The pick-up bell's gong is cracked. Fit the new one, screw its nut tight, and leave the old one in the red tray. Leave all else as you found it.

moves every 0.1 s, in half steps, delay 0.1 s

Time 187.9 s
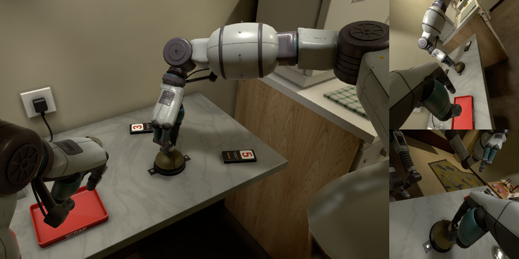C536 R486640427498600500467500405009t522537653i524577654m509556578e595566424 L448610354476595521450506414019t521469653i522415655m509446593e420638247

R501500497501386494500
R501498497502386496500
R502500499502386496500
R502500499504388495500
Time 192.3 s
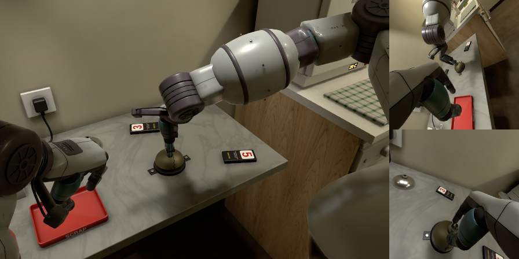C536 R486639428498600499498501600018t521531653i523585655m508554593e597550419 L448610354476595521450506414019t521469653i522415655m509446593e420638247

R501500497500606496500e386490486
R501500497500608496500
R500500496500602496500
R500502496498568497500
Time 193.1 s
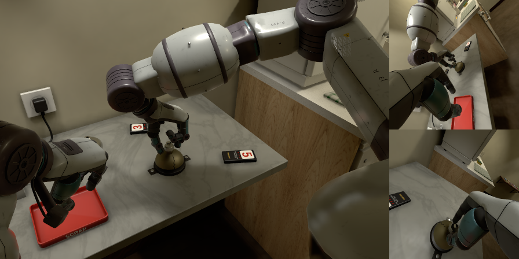C536 R487639427500600501587500549018t521531653i523585655m508554593e569549416 L448610354476595521450506414019t521469653i522415655m509446593e420637247

hold
Rt500504500i500497500
R502500499500498500500t500506500i500495500
R502500499
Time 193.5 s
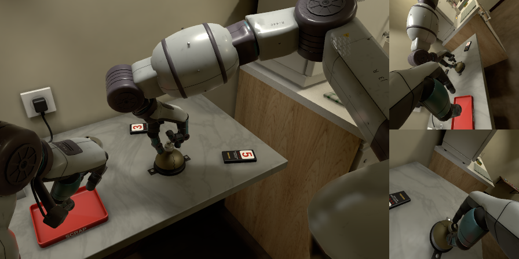C536 R486639427500600500587500550017t522532653i523584655m508554593e569549416 L448610354476595521450506414019t521469653i522415655m509446593e420638247

R500500500500496500500t500505500i501495500
R500500500500496500500t500499500i501495500
R500500500500492500500i500498500
R500502500500474500500t500506498i500495498m500500499
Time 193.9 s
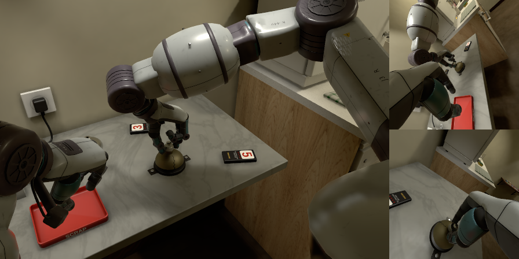C536 R487639427500600500586500552011t522536654i524579655m508554593e569548416 L448610354476595521450506414019t521469653i522415655m509446593e420638247

R500502500500452500500t501512497i501491497m500499496
R501500502500424500500t500509498i501493498e556492507
R501498502500402500500t500509498i501492498m500500496
R501498502500390500500t500510498i501490498m500500496
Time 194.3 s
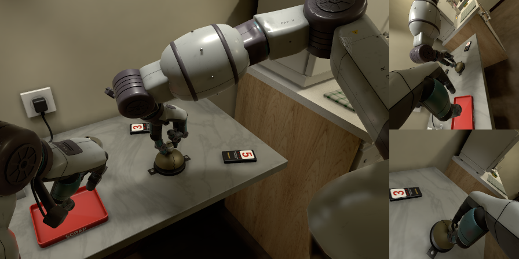C536 R486640427500600500564500577009t522537653i523578654m508554590e575547417 L448611354476595521450506414019t521469653i522415655m509446593e420638247

R501498502501388502500t501512497i502489497m500500496e616514513
R501500502499388503500t501513496i502488496m500500496
R499500503499388503500t501514496i502487496m500500496
R498498501499390503500m500500496
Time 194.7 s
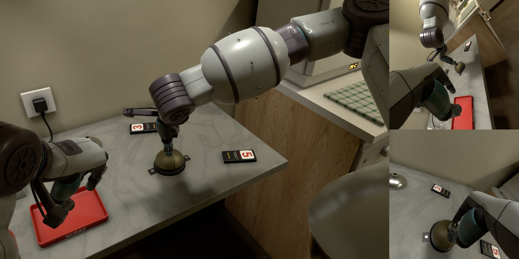C536 R486640427501600500490500600008t522538653i524578655m508554585e597549419 L448610354476595521450506414019t521469653i522415655m509446593e420638247

R498498501499396503500m500500496e603528495
R498498501499410503500e572494486
R498498501498424504500t501513497m500501498e545470482
R498498501497434502500
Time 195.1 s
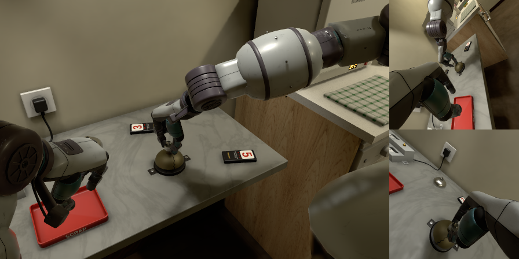C536 R486640428501600501426500567008t522538653i523578654m509554580e616552418 L448610354476595521450506414019t521469653i522415655m509446593e420638247

R498500501497438502500e520498495
R500500500498440501500
R498498501498442501500
R497498499498444501500
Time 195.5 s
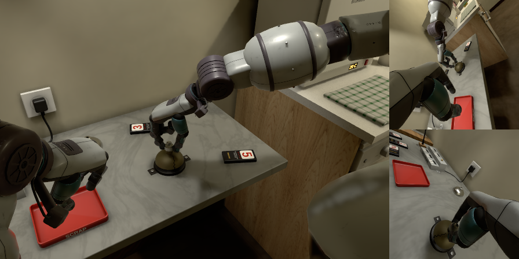C536 R486640428500600500404500527008t521538653i523578655m509555579e620550416 L448610354476595521450506414019t521469653i522415655m509446593e420638247

R499498498498442501500
R499500498500440500500
R499500498500436500500
R499498498500434500500
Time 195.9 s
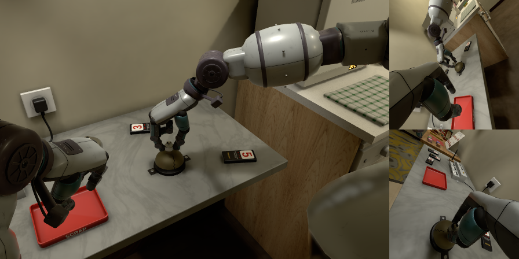C536 R486640428500600500401500486009t521537653i523578654m509555579e620558419 L448610354476595521450506414019t521469653i522415655m509446593e420638247

R499500498499426498500
R499500498499418498500
R499500498499408498500
R498498497499398498500
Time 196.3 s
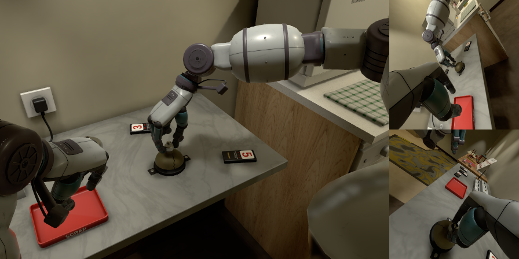C536 R486640428500600500421500439009t521538653i523578654m509555579e611564422 L448610354476595521450506414019t521469653i522415655m509446593e420638247

R500500496501390497500
R501500497501388497500
R501500497502386496500
R501500497502386496500
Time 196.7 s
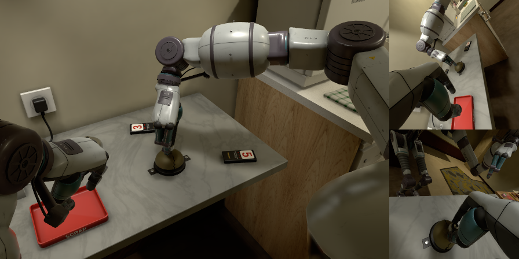C536 R486639427498600500485499401009t521537653i523577654m509555579e590567424 L448611354476595521450506414019t521469653i522415655m509446593e420638248

R501498497502386496500
R502500499504386495500
R502500499505386497500
R502498499505388497500
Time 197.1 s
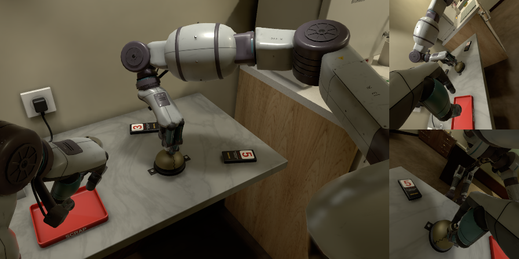C536 R486639427498600498561500421009t522537653i523577654m509555579e571566421 L448611354476595521450506414019t521469653i522415655m509446593e420638247

R503498501505404497500
R501498502505444497500
hold
R501500502
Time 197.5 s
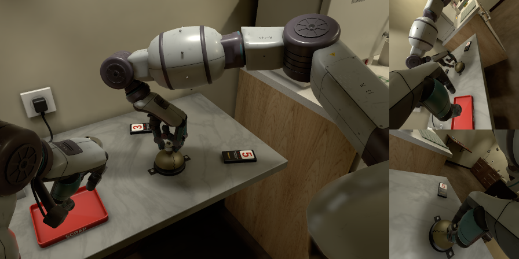C536 R486639427499600498596500473009t523537653i523577654m509555579e566562419 L448610354476595521450506414019t521469653i522415655m509446593e420638247

R501500502503500498500t500513496i502489497m500501499
Rt500507498i501494498
R501500502502504499500t500501500i500499500m500499500
R501500502500510500500t501500500i500501500m500499501
